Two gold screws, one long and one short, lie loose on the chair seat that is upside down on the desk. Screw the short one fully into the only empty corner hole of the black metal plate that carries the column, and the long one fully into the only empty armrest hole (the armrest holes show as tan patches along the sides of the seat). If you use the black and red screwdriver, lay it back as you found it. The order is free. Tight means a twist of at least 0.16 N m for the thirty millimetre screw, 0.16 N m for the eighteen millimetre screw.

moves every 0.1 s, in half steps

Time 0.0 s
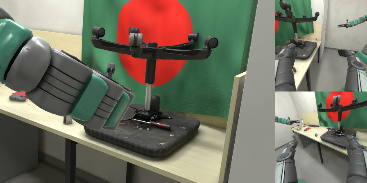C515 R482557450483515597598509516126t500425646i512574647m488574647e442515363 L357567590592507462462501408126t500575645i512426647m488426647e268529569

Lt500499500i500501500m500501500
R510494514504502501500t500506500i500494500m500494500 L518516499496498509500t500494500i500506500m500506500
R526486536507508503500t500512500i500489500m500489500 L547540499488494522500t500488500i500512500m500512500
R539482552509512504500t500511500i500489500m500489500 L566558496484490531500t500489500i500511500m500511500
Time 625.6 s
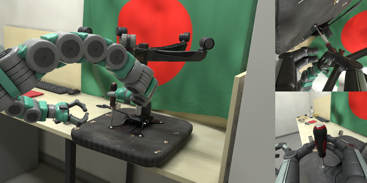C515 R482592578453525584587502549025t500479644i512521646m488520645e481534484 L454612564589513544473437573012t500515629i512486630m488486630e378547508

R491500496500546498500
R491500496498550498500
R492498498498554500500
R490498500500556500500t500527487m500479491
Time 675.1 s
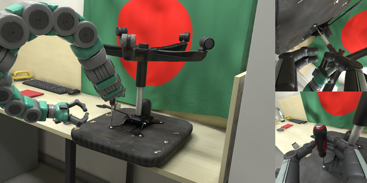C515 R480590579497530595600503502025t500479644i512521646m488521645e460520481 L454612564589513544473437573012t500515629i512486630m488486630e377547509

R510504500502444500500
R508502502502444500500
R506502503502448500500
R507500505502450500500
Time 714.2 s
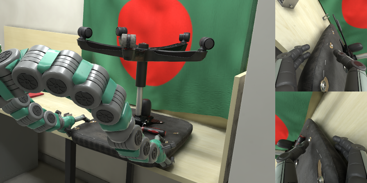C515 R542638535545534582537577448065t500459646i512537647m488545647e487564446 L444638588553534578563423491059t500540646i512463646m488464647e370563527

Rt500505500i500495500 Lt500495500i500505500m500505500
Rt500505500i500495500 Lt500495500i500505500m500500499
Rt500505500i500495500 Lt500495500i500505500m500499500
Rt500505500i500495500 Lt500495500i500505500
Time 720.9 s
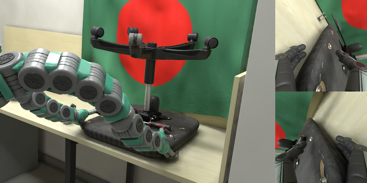C515 R549638553549535580534577446079t500453645i512547647m488550648e485565469 L456638614558534574562423486079t500548645i512452646m488451647e381571532

Rm500527495 Lm500488498
Rm500529494 Lm500487498
Rm500530493 Li500501500m500487498
Rm500532492 L498504502m500486498
Rm500534491 Lm500485498
Rm500535490 Lm500484497
Rm500537489
Rm500538488 Lm500483497
Rm500540488 Lm500482497
Rm500540487
Rm500541486 Lm500481496
Rm500542485 Lm500481496
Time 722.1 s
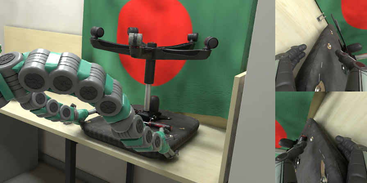C515 R548637554549533581535577447079t500453646i512546647m488553648e485566469 L457637614558533574562423486078t500547645i512454646m488449647e381571532

Rm500543484 Lm500480496
Rm500544484 Lm500480496
Rm500544483
Rm500545482 Lm500479496
hold
Rm500546481 Lm500478495
Rm500546481
Rm500547480 Lm500478495
Lm500477495
Rm500547480
hold
Lm500477495
Lm500476495
hold
hold
Lm500476494
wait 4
Lm500475493
hold
hold
hold
R499510506 L494508501
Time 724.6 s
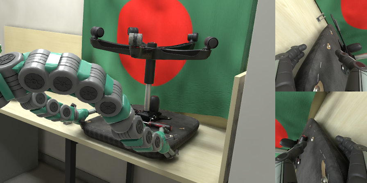C515 R548637554549532581536577448080t500453646i512546647m488555647e485566468 L457637614558533574562423486079t500547645i512454646m488446647e381571532

R510498490 L476496508
R522480470 L451478511
R520464451 L440462503
R504454446t500493500i500507500m500540479 L448452484t500506500i500494500m500483495
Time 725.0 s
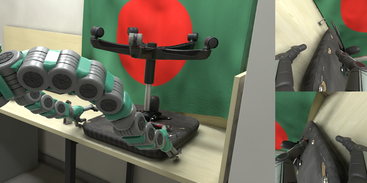C515 R551634550550534580534577446089t500453646i512546647m488573643e486562464 L450634615557533575562423486088t500547645i512454646m488429643e372565537

R490448445t500487500i500513500m500531481 L455446471t500512500i500489500m500496501
R482446448t500483500i500517500m500507497e492454425 L456446465t500516500i500484500m500503505
R480442447t500485500i500518500m500479515e494450424 L457448459t500518500i500482500m500506506
R474450446t500483499i500516499m500470520e490454425 L457448457t500515500i500484500m500505504
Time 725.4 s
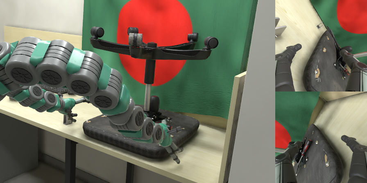C515 R548622538551535579532577445126t500436646i512564647m488599632e484553448 L440622608558533575562423486116t500563646i512438647m488422644e358553539

R472448444m500475515e488454424 L456452455t500509501i500488500m500504502
R470452443i500505500e485456428 L456452453t500507500e442450503
R468454443m500494503e482460425 L457456451m500501501
R466454443e476468422 L457458449
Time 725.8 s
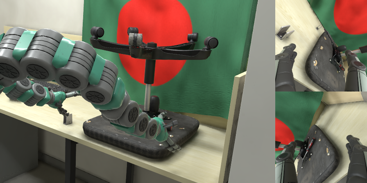C515 R542612526551535578532577445126t500424645i512575646m488575646e481546433 L431612598558534574562423486126t500575646i512426647m488426646e347544540

R466458443e477462430 L457460449
R466460443e479454441 L457462447
R473474458e485464462 L468474463
hold
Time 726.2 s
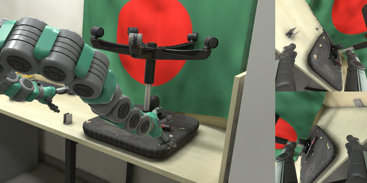C515 R536605516551535578532577445126t500424645i512574647m488574647e476538420 L423605588558533575562423486126t500576646i512426647m488426647e337537538

hold
hold
hold
hold
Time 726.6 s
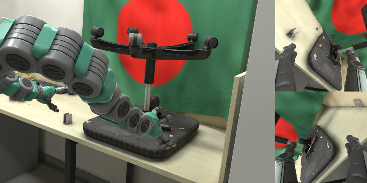C515 R535605515551535579533577445126t500424645i512574647m488574647e476538420 L423605588558534575562423486126t500576646i512426647m488426647e337537538

hold
hold
hold
hold
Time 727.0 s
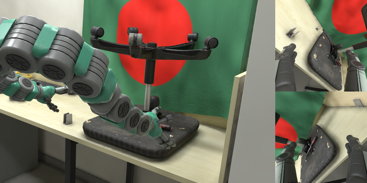C515 R535605515551535579533577445126t500424645i512574647m488574647e476538420 L423605588558534574562423486126t500576646i512426647m488426647e337537538

hold
hold
hold
hold
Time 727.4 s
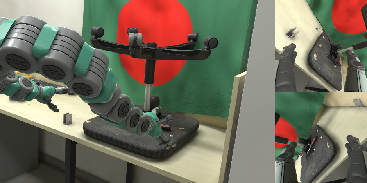C515 R535605515551535579533577445126t500424645i512574647m488574647e476538420 L423605588558534574562423486126t500576646i512426647m488426647e337537538

done
